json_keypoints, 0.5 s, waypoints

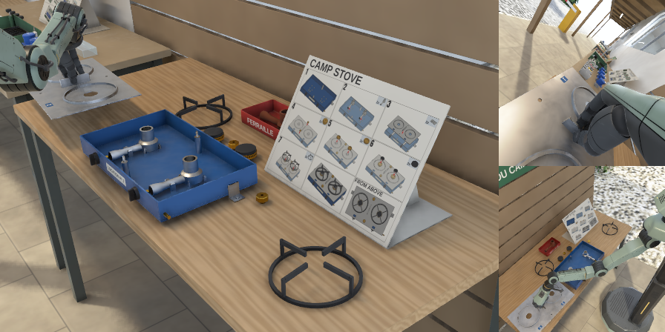R 548 646 941, 18 9 -98, 3 100 9, 0, tips 21 46 147, 26 65 150, 5 64 149, -16 64 144. Base. Camera -80 -1112 1558, 52 71 -47, 79 -61 -6
{"arm": {"points": [526.8, 635.6, 1058.7, 547.7, 636.2, 940.1, 548.3, 656.1, 942.0], "thumb": [20.7, 46.1, 147.3], "index": [26.2, 64.6, 149.8], "middle": [4.6, 63.9, 149.1], "ring": [-16.1, 64.3, 144.3]}, "base": [0.0, 0.0, 0.000]}

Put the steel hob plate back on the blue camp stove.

{"arm": {"points": [528.9, 455.9, 1067.6, 549.2, 457.8, 948.9, 549.2, 477.7, 950.9], "thumb": [23.7, 85.1, 126.3], "index": [25.9, 39.0, 137.4], "middle": [5.9, 51.7, 141.9], "ring": [-16.0, 63.3, 143.9]}, "base": [-0.2, 0.0, 0.000]}
